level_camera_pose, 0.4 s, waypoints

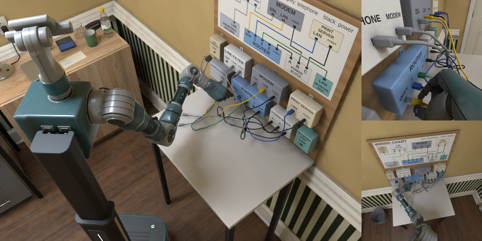R 147 1130 1113, 55 76 34, 59 -7 -80, 3, tips 15 35 124, 16 60 125, 7 45 62, -10 43 56, -22 42 51. Base. Camera 1248, -6 76 65, 100 8 0
R537783528555576534559493420003t500500500i500500500m500500500r500500500l500500500 B500500500

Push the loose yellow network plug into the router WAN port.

R538783529555576534559493420001t500507498i501492498m500500501
